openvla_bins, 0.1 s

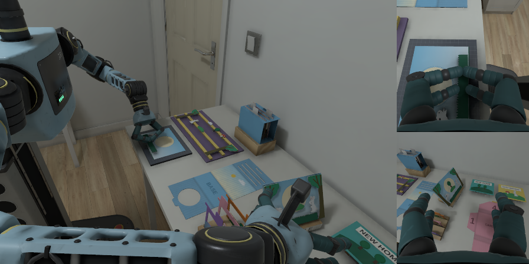R 162 154 392, 61 11 78, 68 42 -60, 112, tips 19 -66 131, 19 66 131, -19 66 131, -19 -66 131. L -181 46 911, 28 96 -6, -89 24 -39, 0, tips 19 6 109, 19 -7 109, -19 -13 110, -19 13 110. Base. Camera 565, 3 -83 -56

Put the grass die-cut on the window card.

128 128 128 128 128 128 255 128 128 128 128 128 128 128 128 128 128 128 128 128 130 128 128 128 128 0 128 128 128 128 128 128 128 128 128 128 128 128 128 128 128
